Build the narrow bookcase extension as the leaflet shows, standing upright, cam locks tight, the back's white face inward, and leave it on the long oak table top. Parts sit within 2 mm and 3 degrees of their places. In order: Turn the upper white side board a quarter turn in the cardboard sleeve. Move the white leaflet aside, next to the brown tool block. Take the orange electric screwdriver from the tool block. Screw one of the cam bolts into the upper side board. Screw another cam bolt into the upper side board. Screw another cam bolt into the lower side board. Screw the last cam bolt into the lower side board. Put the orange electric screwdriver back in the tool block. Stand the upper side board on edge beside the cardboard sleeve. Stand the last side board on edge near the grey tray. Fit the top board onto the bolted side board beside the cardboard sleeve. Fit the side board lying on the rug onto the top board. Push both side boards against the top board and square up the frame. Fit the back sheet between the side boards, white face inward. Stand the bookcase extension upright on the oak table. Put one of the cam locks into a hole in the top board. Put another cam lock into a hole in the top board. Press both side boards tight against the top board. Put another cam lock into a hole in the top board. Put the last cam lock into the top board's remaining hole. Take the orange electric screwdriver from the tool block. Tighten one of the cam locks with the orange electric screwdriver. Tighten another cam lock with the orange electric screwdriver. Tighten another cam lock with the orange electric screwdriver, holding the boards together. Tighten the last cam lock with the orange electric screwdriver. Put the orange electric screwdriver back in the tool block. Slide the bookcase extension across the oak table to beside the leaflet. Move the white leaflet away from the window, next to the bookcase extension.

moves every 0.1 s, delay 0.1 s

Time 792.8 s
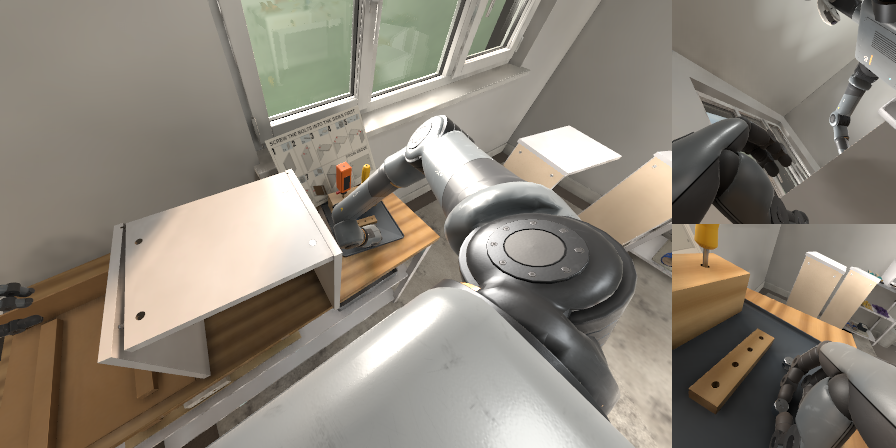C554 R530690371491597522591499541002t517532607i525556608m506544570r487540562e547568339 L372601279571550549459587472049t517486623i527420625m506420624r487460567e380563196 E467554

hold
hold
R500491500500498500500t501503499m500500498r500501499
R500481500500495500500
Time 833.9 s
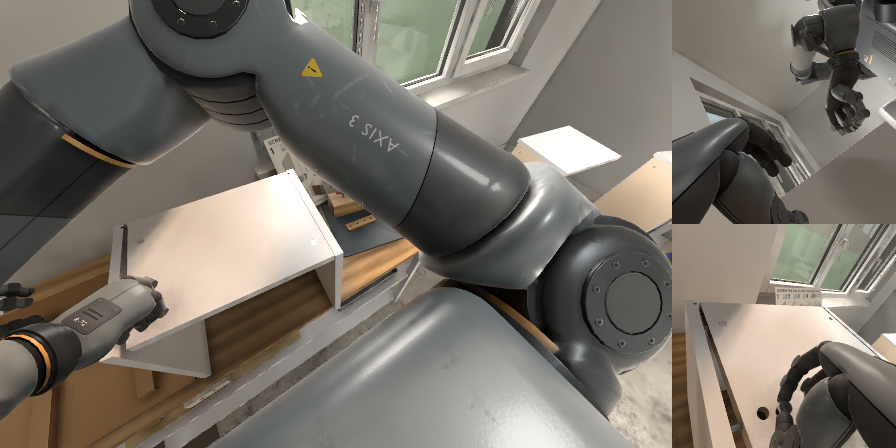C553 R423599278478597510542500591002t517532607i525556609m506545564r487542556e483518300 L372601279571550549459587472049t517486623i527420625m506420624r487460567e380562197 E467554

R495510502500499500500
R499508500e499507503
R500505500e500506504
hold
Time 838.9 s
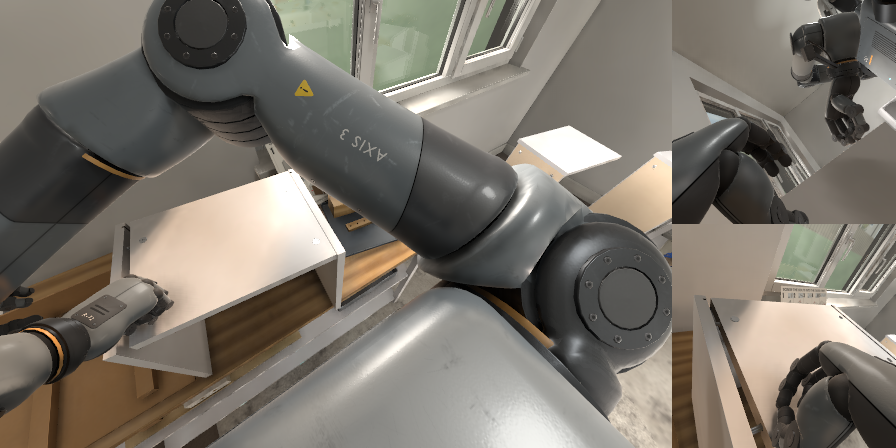C553 R421604280478597510541500591000t517539608i524551609m506544575r487540567e482523301 L372601279571550549459587472049t517486623i527420625m506420624r487460567e380562197 E467554

R500508501t501502499i500496498r500500497
Rt501504499i500495497m500500497
Rt501505499i500494497m500500497r500500497
R499506501m500500497r500500497
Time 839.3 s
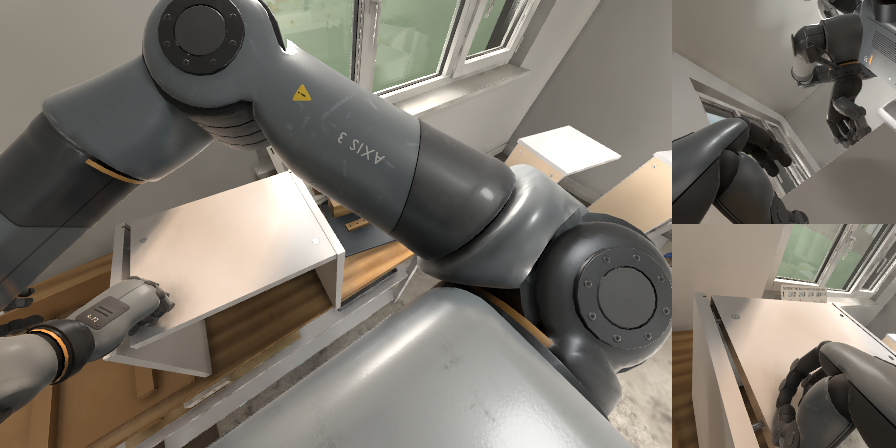C553 R420605280478597510541500591000t518540606i524550608m506544572r487540564e481523302 L371601279571550549459587472049t517486623i527420625m506420624r487460567e379562197 E467554

Rm500500497r500500497
R499502501m500500497r500500497
R499494501m500500497r500500497
R503485505m500500497
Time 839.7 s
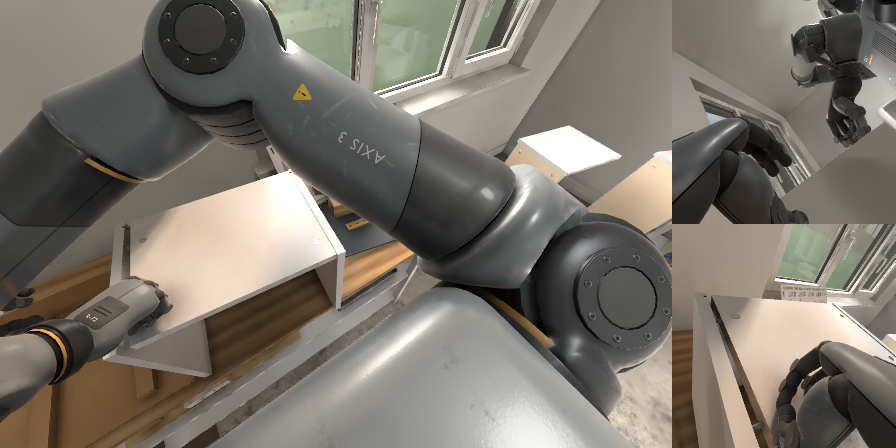C553 R420605280478597510541500591000t517540606i524550608m506544568r487540561e481523301 L372601279571550549459587472049t517486623i527420625m506420624r487460567e380562197 E467554

R510479512m500500497r500501498
R517479519m500500497r500501498
R520481523m500501498
R518484522m500501498r500501499
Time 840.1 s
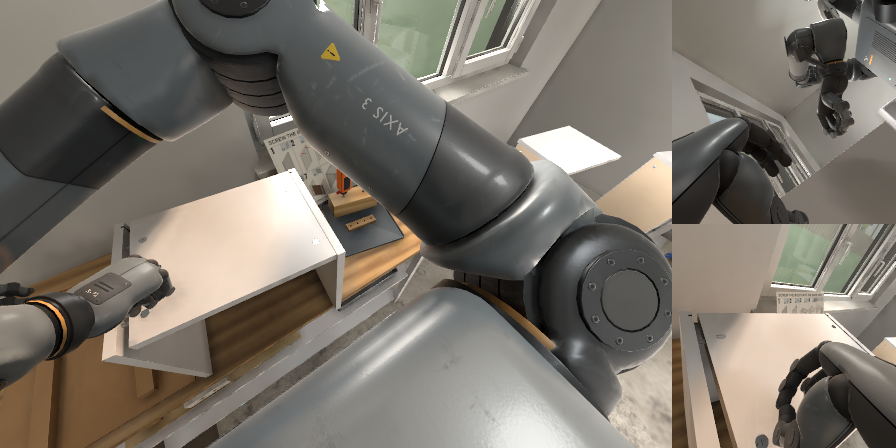C553 R425596286478597510541500591000t517540606i524550609m506544565r487541558e487518306 L372601279571550549459587472049t517486623i527420625m506420624r487460567e380562197 E467554

R514489517r500501499
R508494510t501503499i500496498m500500498r500501498
R503498504t500499500i500499499m500500501r500501500
Rm500499503r500500502
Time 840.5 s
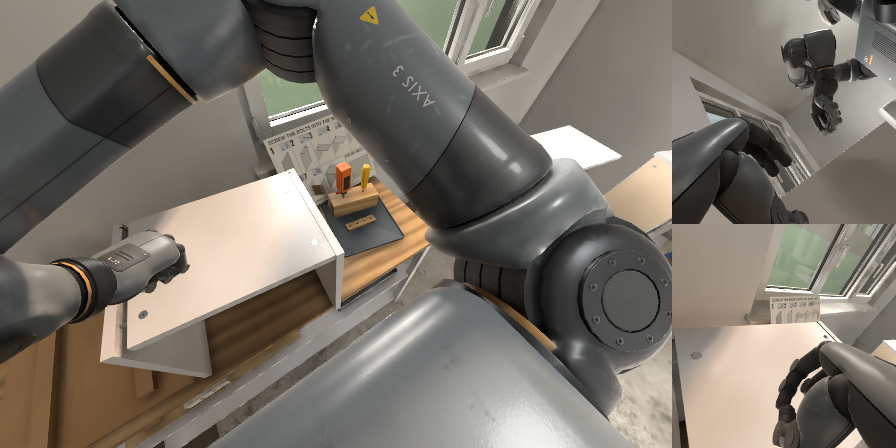C554 R431591292478597510541500591000t517540607i524550609m506545563r486542556e494513312 L372601279571550549459587472049t517486623i527420625m506420624r487460567e380562196 E467554

Ri500499499m500499504r500499504
Rm500499504
R500501500t500500501i500501502
Rt499492508i501513511m500499512r500498505
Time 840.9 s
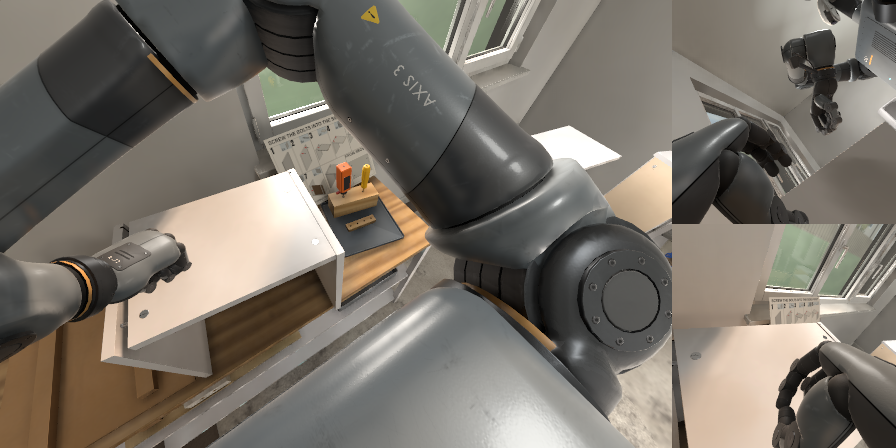C553 R431591292478597510541500591000t517538607i524550609m506544567r487541560e495513312 L372601279571550549459587472049t517486623i527420625m506420624r487460567e380562196 E467554

Rt497474517i503534518m500509537r501498526
Rt500461515i504547513m500536553r499525555
Rt501457507i504544503m500561545r496553557
Rt503474500i502525497m500555522r495566535
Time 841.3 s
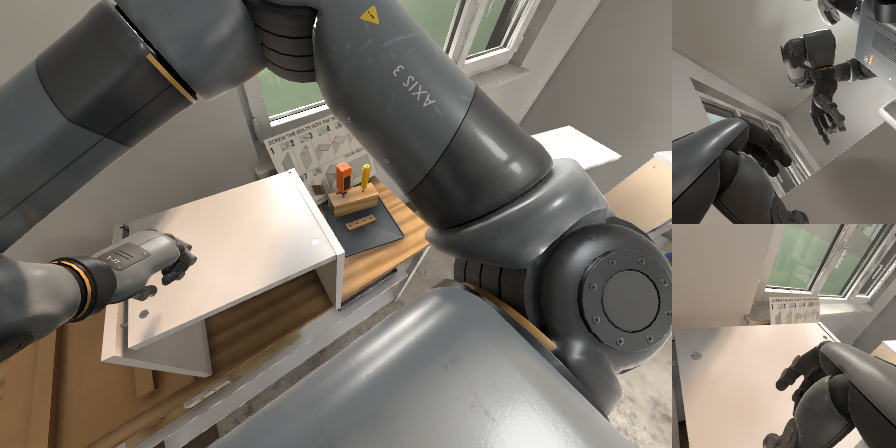C553 R431591292478597510541500591049t515509624i527589627m506560613r487546601e495513312 L372601279571550549459587472049t517486623i527420625m506420624r487460567e380562196 E467554

Rt501486498r496542509
Rt500495498m500513499
Rt500497499r499509498
R504501504
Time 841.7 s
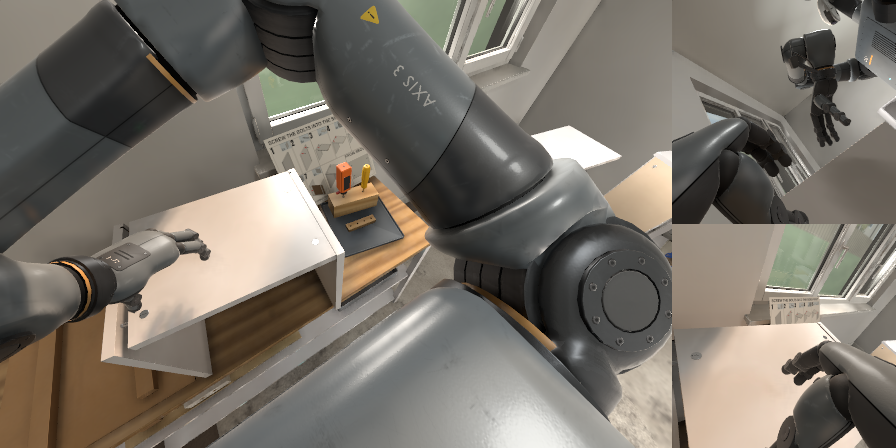C554 R431591292478597510541500591096t517489622i529606624m506606625r483600622e495513312 L372601279571550549459587472049t517486623i527420625m506420624r487460567e380562196 E467554

R511500510
R519498518
R527497526
R532497532
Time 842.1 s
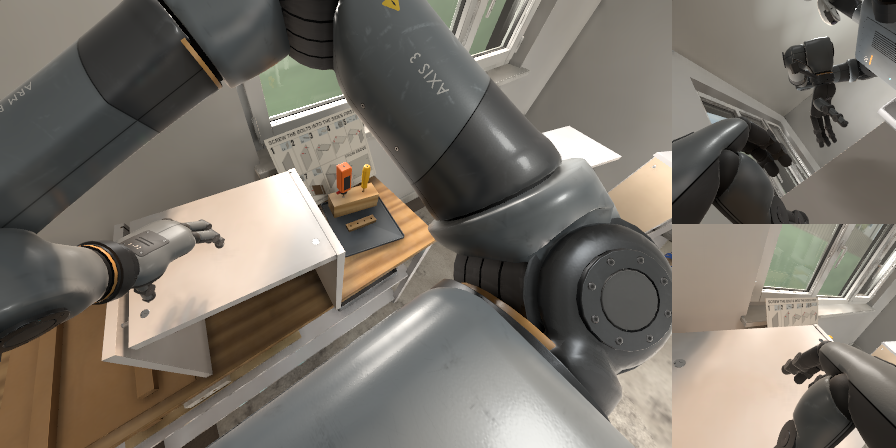C553 R437590298478597510541500591096t517487622i529606624m506607625r482607621e500512316 L372601279571550549459587472049t517486623i527420625m506420624r487460567e380562197 E467554

R535497534
R536497534
R536496535
R536497535
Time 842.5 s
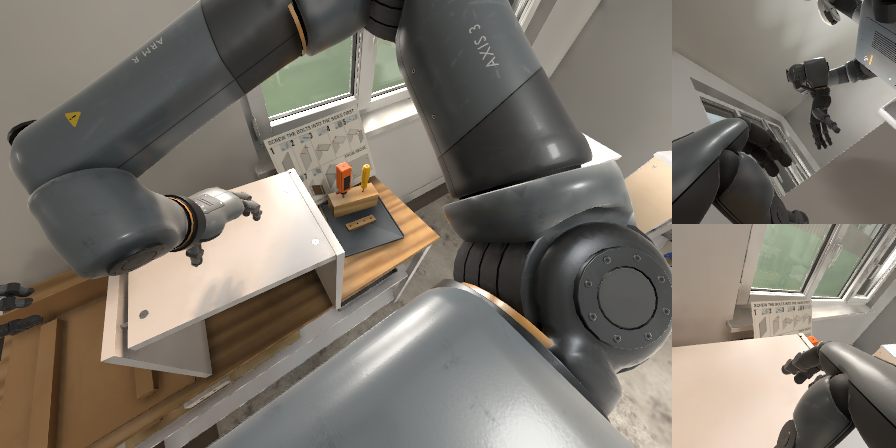C554 R452589313478597509541500591096t517487622i529606624m506607625r482607621e517509325 L372601279571550549459587472049t517486623i527420625m506420624r487460567e380562196 E467554

R536497535e552495508
R536497535
R535497535
R535497535
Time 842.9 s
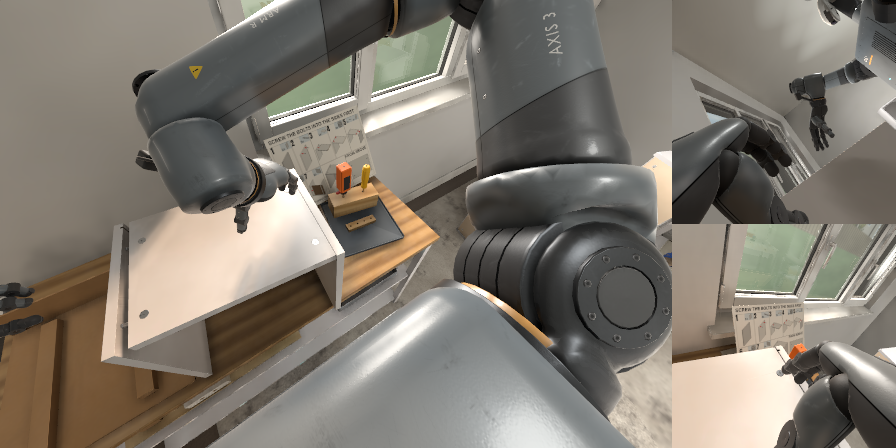C554 R467587328478597509541500591096t517487622i529606624m506607625r482607621e540508330 L372601279571550549459587472049t517486623i527420625m506420624r487460567e380562196 E467554

R535497535
R534499536500501500500t500501500m500499500
R533502537500502499500
R529507538499504498500t500502501i500498501m500497500r500498500e532508491
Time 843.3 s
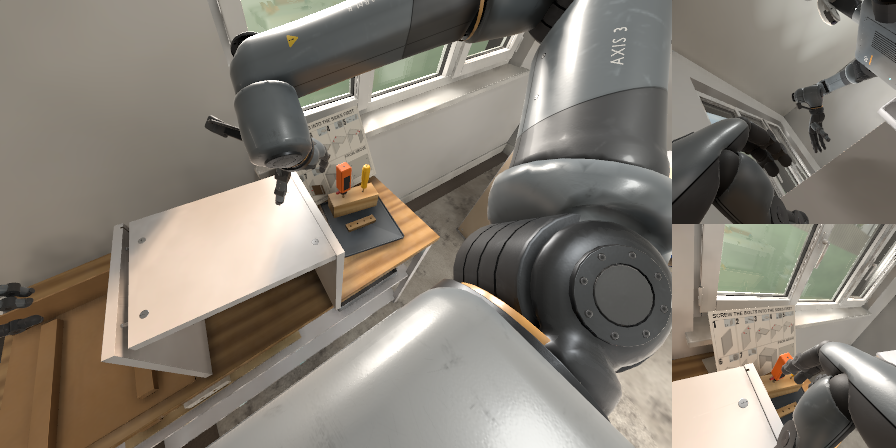C553 R483586344478597509541501591096t517488622i529606624m506607625r482607621e563512329 L372601279571550549459587472049t517486623i527420625m506420624r487460567e380562196 E467554

R524513540499507498500m500498500e518506495
R519518541498510497500t500504501i500496501m500496500r500495500
R515524540497512496500t500508502i500499500m500499500
R511527540497513496500t500505501i500497500m500498500r500498500
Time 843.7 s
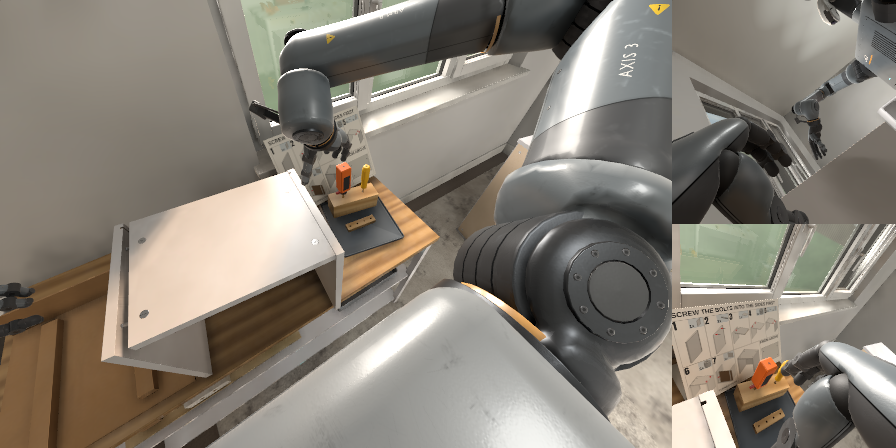C553 R493592361483598509552502586096t517490623i529602625m506604625r482603621e572516327 L372601279571550549459587472049t517486623i527420625m506420624r487460567e380562197 E467554

R510529540497514496500r500497500
R510529540497514496500t500505501i500496501m500498500r501494500
R510528539497514497500t500502500i500497500m500498500r500498500
R510529539497514497500t500504500i499494500m500495500r500495500
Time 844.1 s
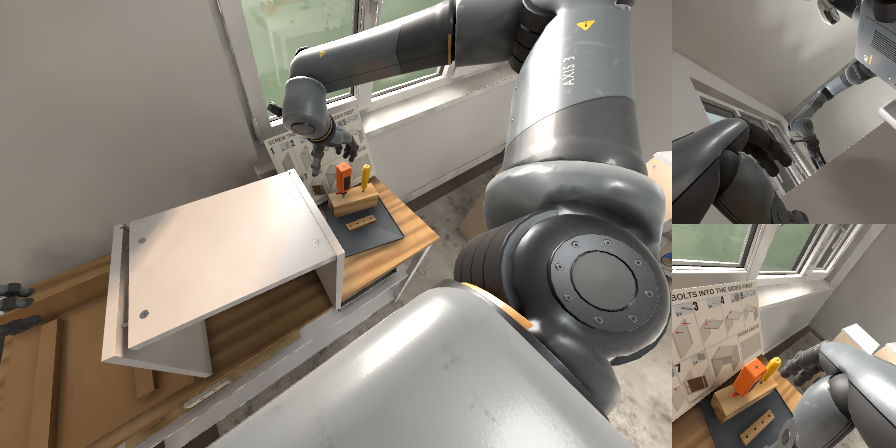C554 R499604379491599506568502573088t517496624i528600625m506602625r483598621e564521332 L372602279571550549459586472049t517486623i527420625m506420624r487460567e380562196 E467554

R511529539497514496500m500495500r500496500
R511529539497513496500t500503500i500495500m500495500r500495500
R511529539497512496500t500504500i500496500m500495500r500495500
R512528536498510497500i500496500m500495500
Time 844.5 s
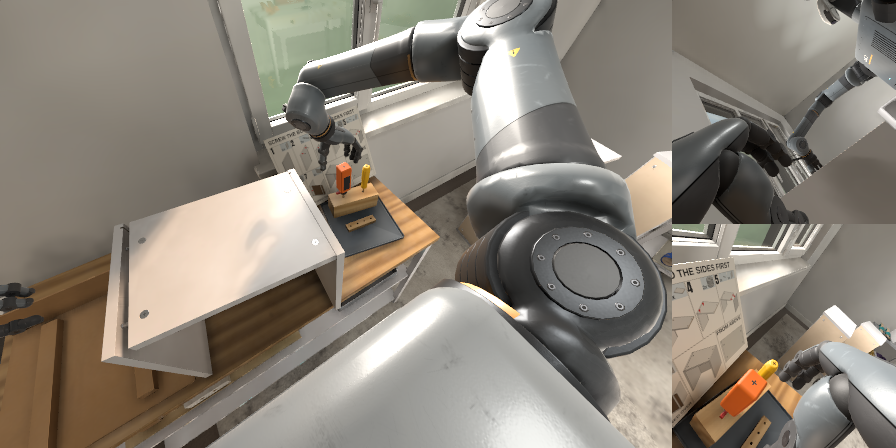C554 R504617396498600502582501557079t517499624i528593625m506597625r483594621e554529338 L372602279571550549459586472049t517486623i527420625m506420624r487460567e380562196 E467554

R514526531499507499500t500503500m500495500r500497500
R514522524500503500500i500498500m500499500
R511516517t500506500i500496500m500499500
R507510510501500500500t499500500i500499500
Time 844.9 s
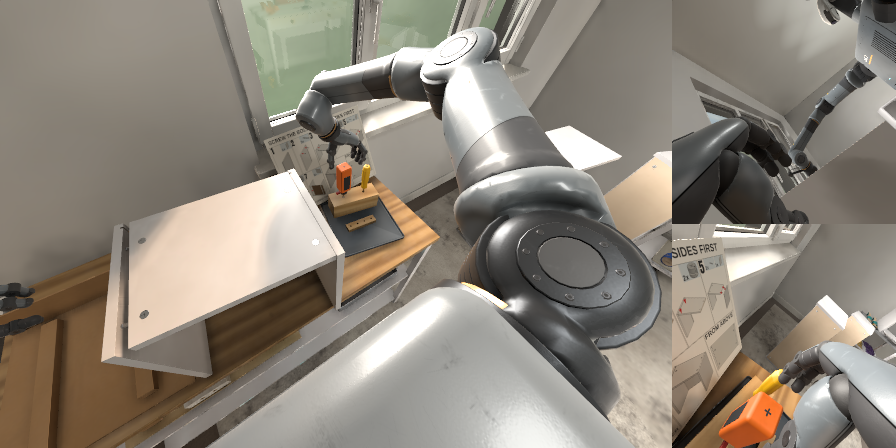C554 R510627408500600499586500550072t517503624i527590625m506592625r484590621e546539341 L372602279571550549459586472049t517486623i527420625m506420624r487460567e380562196 E467554

Rt500504500i500498500m500497500
Rt500498500i500502500m500498500
hold
R500501500
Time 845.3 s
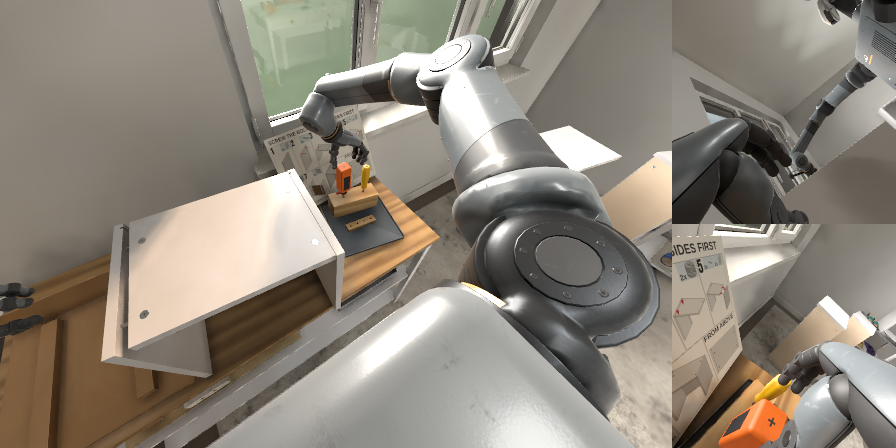C554 R511629410500600500587500550068t517505624i527589625m506590625r484590621e546541341 L372602279571550549459587472049t517486623i527420625m506420624r487460567e380562196 E467554

R501506500t500499500
R501515500
R501523500t500499500i500499500r500498500
R500529500t500505500i500496500m500498500
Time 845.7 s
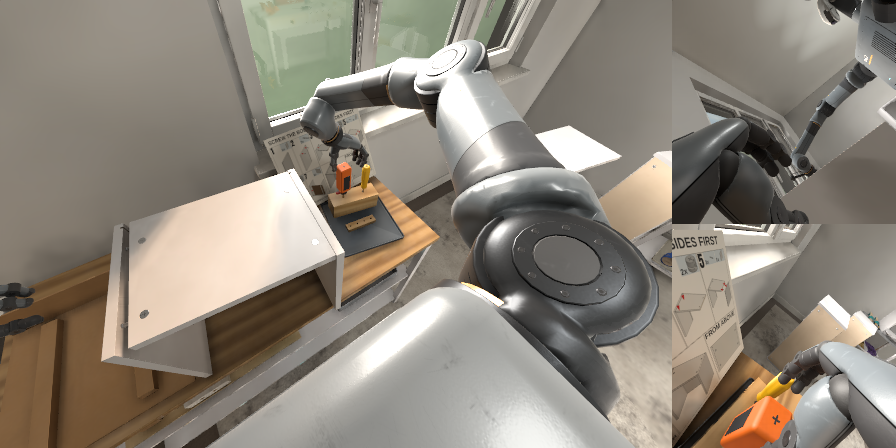C553 R511633410500600500586500550070t517504624i527590625m506590625r484590621e545543341 L372601279571550549459587472049t517486623i527420625m506420624r487460567e380562197 E467554

R500531500t500501500i500497500r500498500
R500532500t500503500i500497500m500496500r500497500
R500528500i500498500m500499500r500497500
R500523500t500510500i500494500m500497500
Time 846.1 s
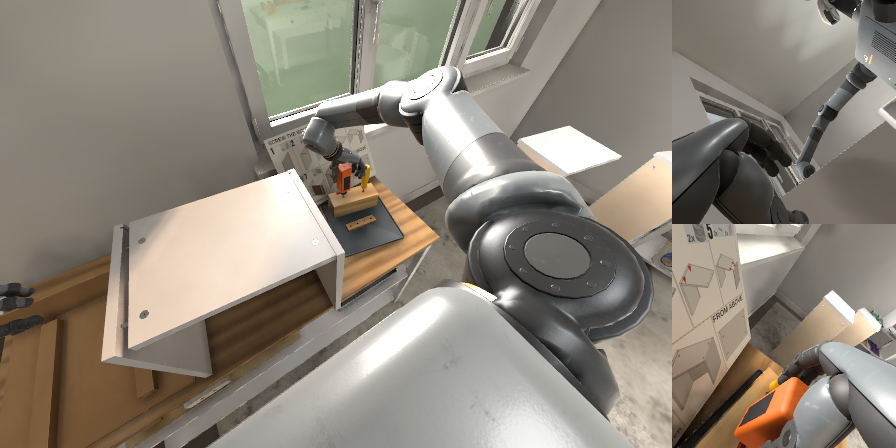C554 R512646410500600500587500550064t517506624i527586625m506587625r484587621e541550342 L372602279571550549459587472049t517486623i527420625m506420624r487460567e380562196 E467554

R500515500t499500500i500499500
R500507500500500500500t500502500i500498500r500496500
Rt500497499i500502500r500499500
R501502500
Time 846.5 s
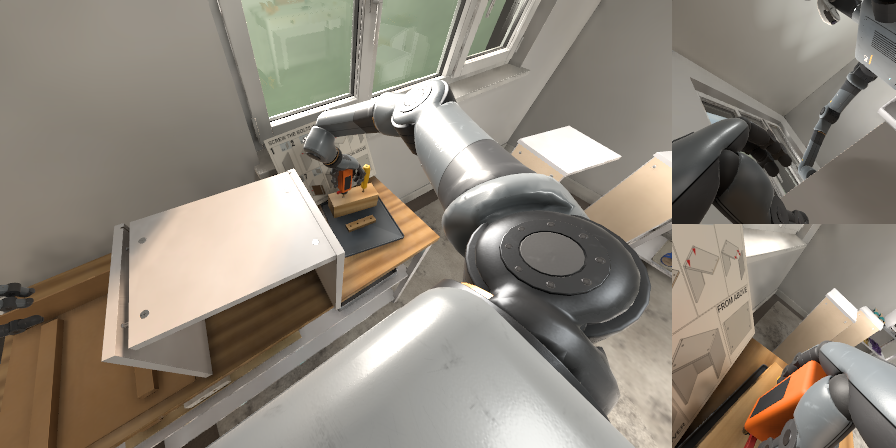C553 R511650410500600500587500550059t517509624i527583625m506585625r484584621e539555341 L372602279571550549459587472049t517486623i527420625m506420624r487460567e380562197 E467554

Rt500497500i500495500m500495500r500496500
Rt500498500
Rm500495500r500495500
Ri500495500m500495500r500495500
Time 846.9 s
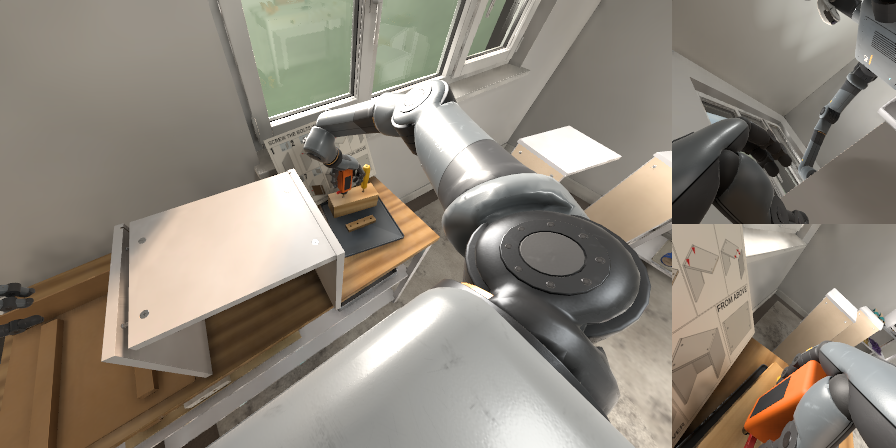C553 R512650410500600500587500550057t517507624i527580625m506581625r484581621e539555341 L372602279571550549459587472049t517486623i527420625m506420624r487460567e380562197 E467554

Ri500495500m500495500r500495500
Ri500495500m500495500r500495500
Ri500495500m500495500r500495500
Ri500495500m500495500r500495500
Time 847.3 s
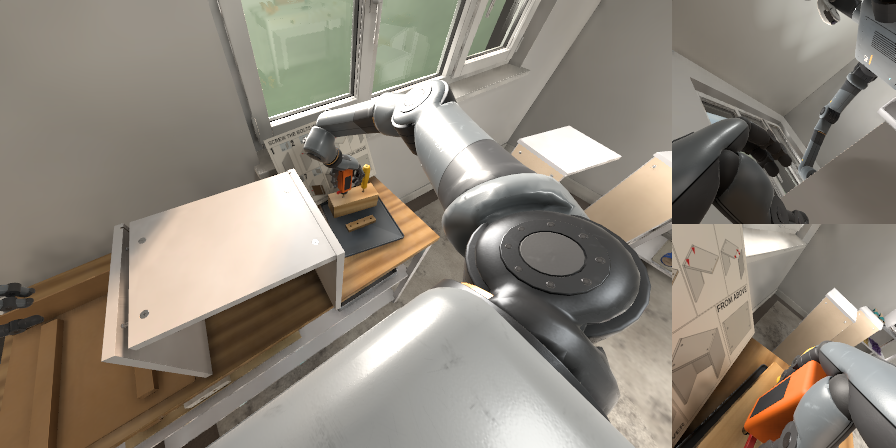C553 R512650410500600500587500550052t517507623i526574625m506576625r485575621e539555341 L372601279571550549459587472049t517486623i527420625m506420624r487460567e380562197 E467554

Ri500495500m500495500r500495500
Ri500501500m500495500r500495500
Rt501516500i499493499m500497499r500496500
Rt502530496i499486496m500494497
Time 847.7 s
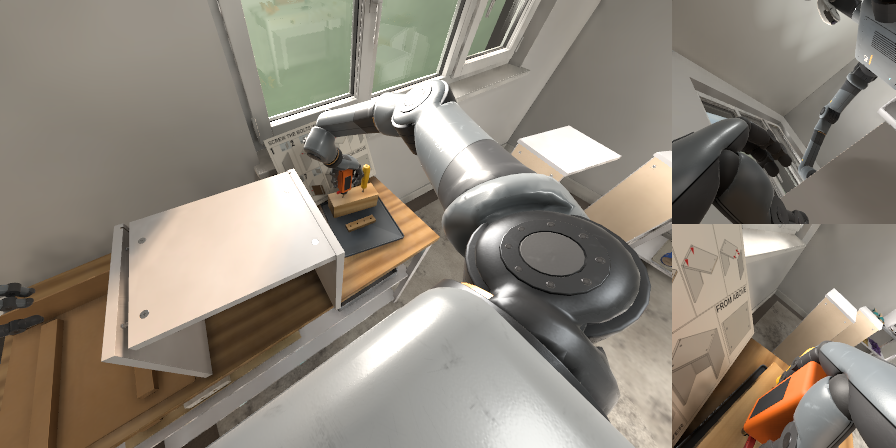C553 R512650410500600500587499550049t517507623i526573625m506572625r485569621e539555341 L372601279571550549459587472049t517486623i527420625m506420624r487460567e380562197 E467554

Rt502539492i498479494m500491496
Rt502528493i498478493m500488496
Rt502531491i498473491m500483495r500496500
Rr501494500
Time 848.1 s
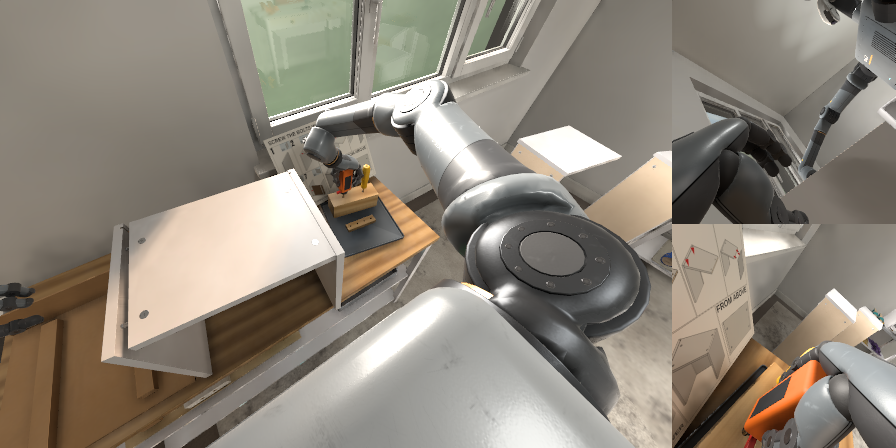C554 R512650410501600500587499550036t517519623i526571625m506572624r486567621e539555341 L372601279571550549459587472049t517486623i527420625m506420624r487460567e380562196 E467554

hold
Rt503531491i498474492
hold
R499496500
R499488500
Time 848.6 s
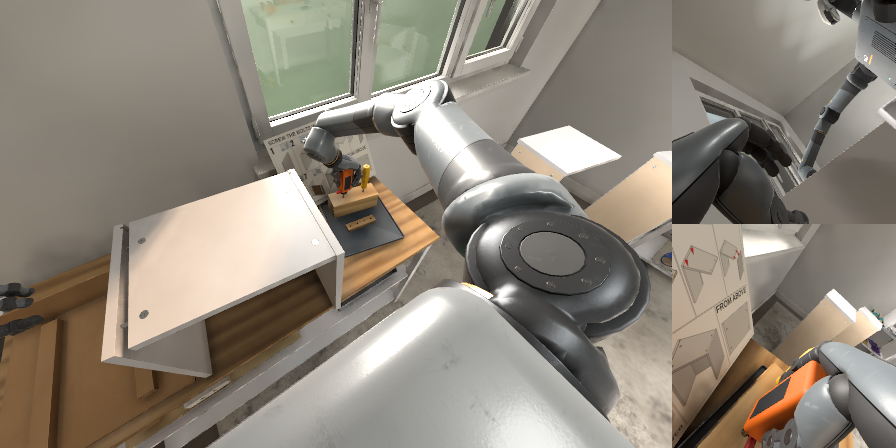C554 R512650410501600501587499550036t517518623i526570625m506571625r486561621e539555341 L372601279571550549459587472049t517486623i527420625m506420624r487460567e380562196 E467554

R500478500
R500472499e509476501 Le500497499
R500469499
R500469500
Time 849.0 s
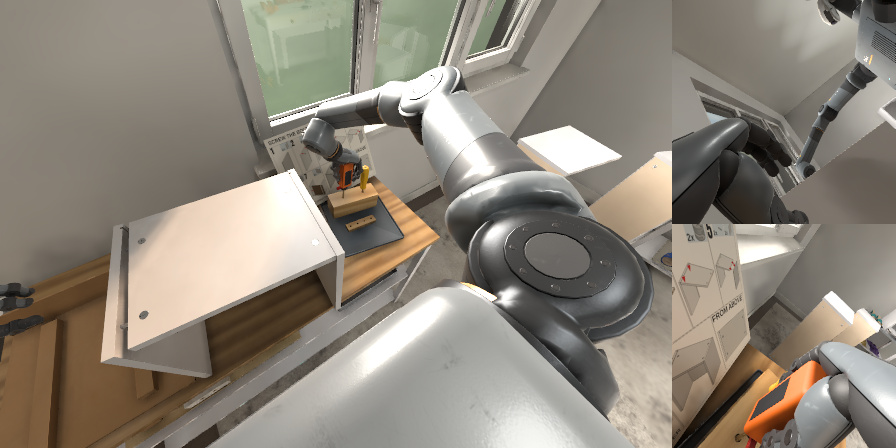C554 R512643409501600500587499550036t516518623i526570625m506570625r486561621e541549341 L372602279571550549459587472049t517486623i527420625m506420624r487460567e380562196 E467554

R499469500
R499467499
R499462497500499500500
R498455495500498500500t505533491m500485495
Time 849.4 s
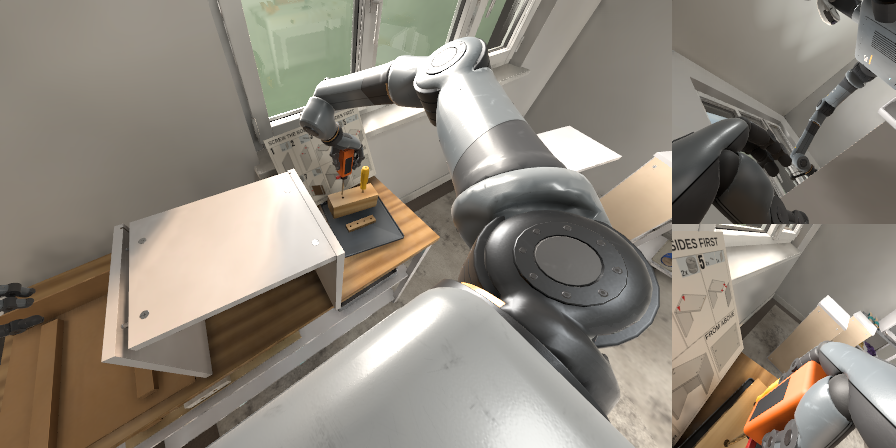C554 R511629409500600500587500550036t516517623i526569625m506570625r486561621e545541341 L372602279571550549459587472049t517486623i527420625m506420624r487460567e380562196 E467554

R498450494500497500500
R497448494
R497448494500498500500
R497448495500497499500
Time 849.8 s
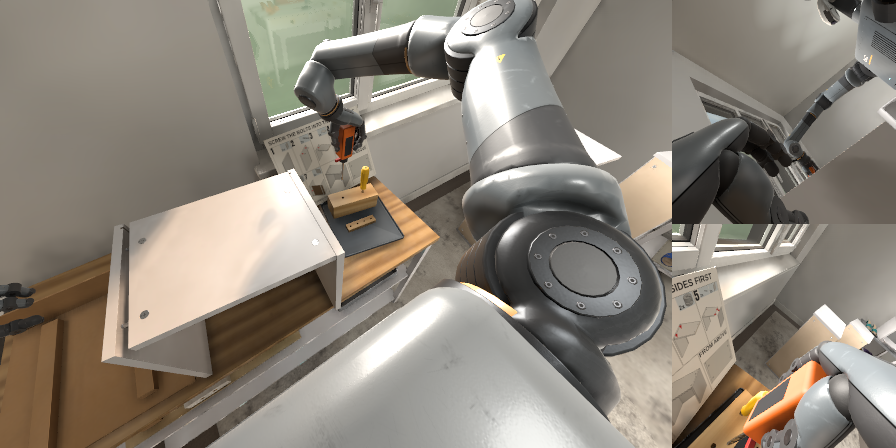C554 R510608407500600501585500553036t516517623i526569625m506570625r486561621e551530339 L372602279571550549459587472049t517486623i527420625m506420624r487460567e380562197 E467554

R497448494500497499500
R497447494500498500500e505477490
R497447494500498500500
R497447493500498500500
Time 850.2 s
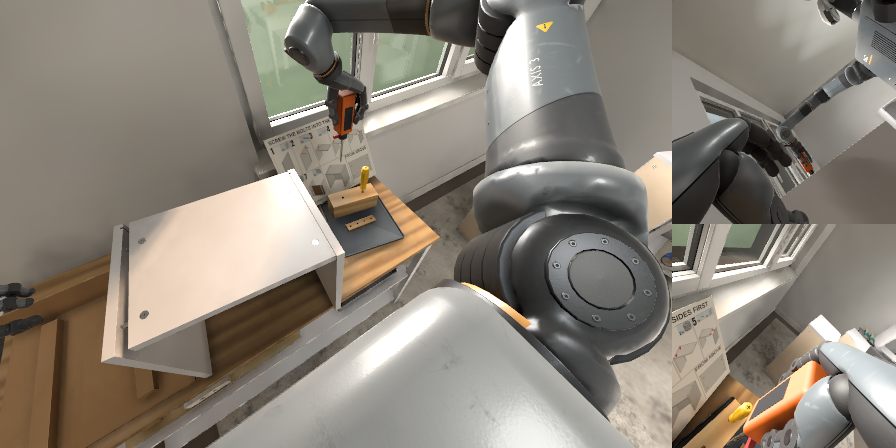C554 R509585405500600501583499556036t517517624i526569625m506570625r486561621e555520335 L372602279571550549459587472049t517486623i527420625m506420624r487460567e380562196 E467554

R495450490500496500500
R491452486500494499500
R487463478500490499500
R481479468500486500500
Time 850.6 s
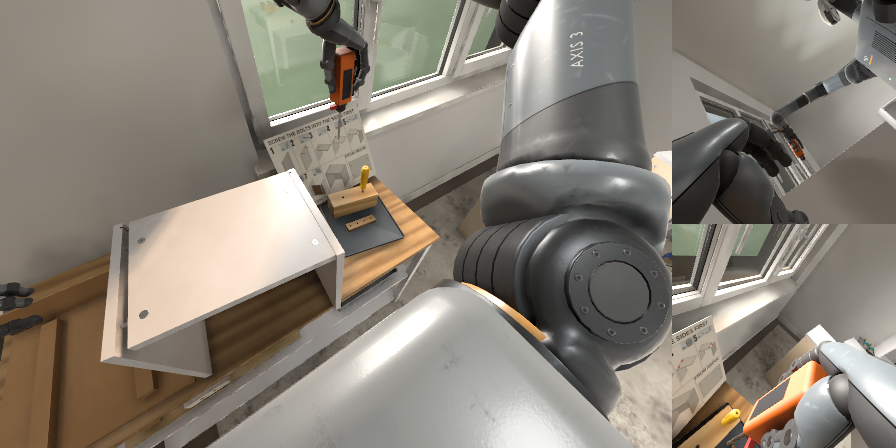C554 R506563401501600501579499561036t517517624i526569625m506570625r486561621e557513331 L372601279571550549459587472049t517486623i527420625m506420624r487460567e380562196 E467554

R477492463500484500500
R476497462500483500500
R476500462500483500500e506492493
R476501462500483500500e504492494
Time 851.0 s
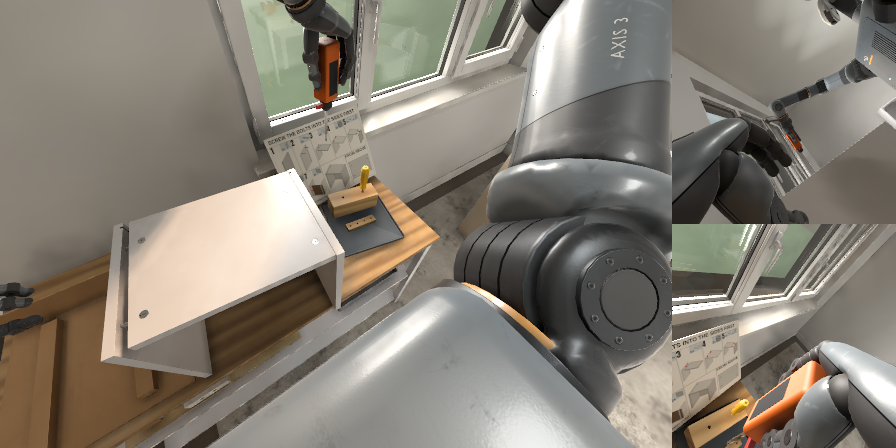C554 R496557386500600501563499578036t517517624i526569625m506570625r486561621e561509328 L372601279571550549459587472049t517486623i527420625m506420624r487460567e380562196 E467554

R476500461499483500500e502494496
R477500462499483500500e501495496
R477500462500483500500e499495497
R477500462500483500500e497494497
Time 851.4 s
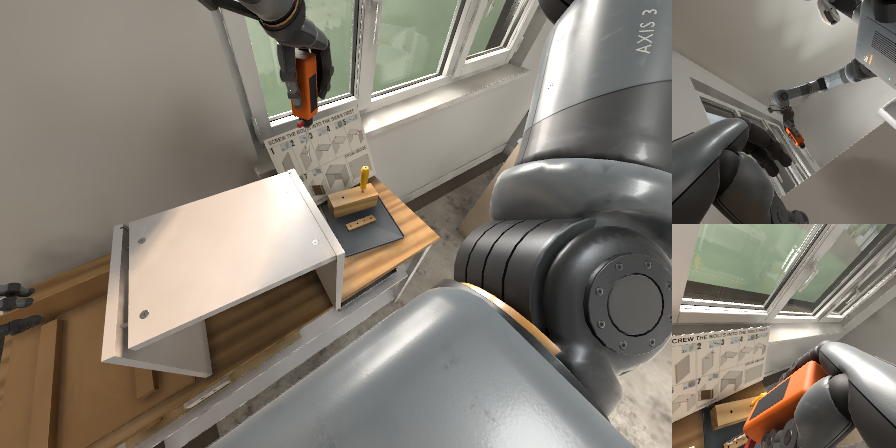C554 R486557370500600501540499591036t517517624i526569625m506570625r486561621e562507326 L372601279571550549459587472049t517486623i527420625m506420624r487460567e380562196 E467554

R478501465499484500500
R481504469499487500500
R486509478499491500500
R494514490500495500500
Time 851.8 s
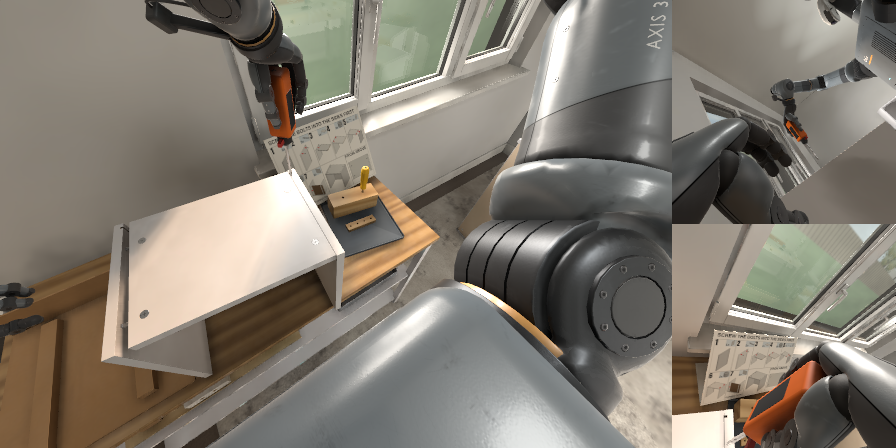C554 R476558355500600501518499598036t517517624i526569625m506570625r486561621e561505325 L372601279571550549459587472049t517486623i527420625m506420624r487460567e380562197 E467554

R499512498
hold
R501501500
hold
